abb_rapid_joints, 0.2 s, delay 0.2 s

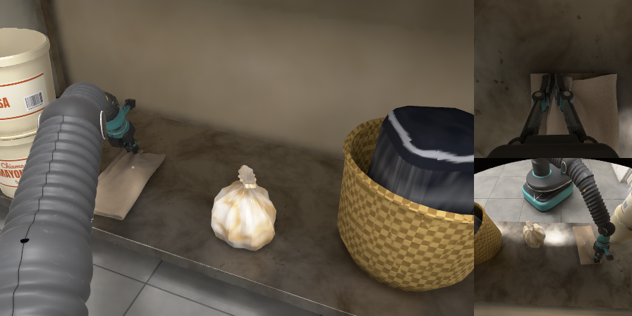R joints -77 78 40 -21 36 38, 312 843 176, 31 39 -87, 80 -61 1, 6. Torso joints 20. Camera 156 -227 870, 36 74 -57, 91 -41 5
MoveAbsJ [-76.6,78.3,40.0,-21.0,35.9,38.0], vmax, fine, tool0;
g_MoveTo 6.3;
Set_torso [20.0];

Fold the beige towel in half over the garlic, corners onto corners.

MoveAbsJ [-76.0,77.4,41.8,-21.1,34.9,37.8], vmax, fine, tool0;
g_MoveTo 7.6;
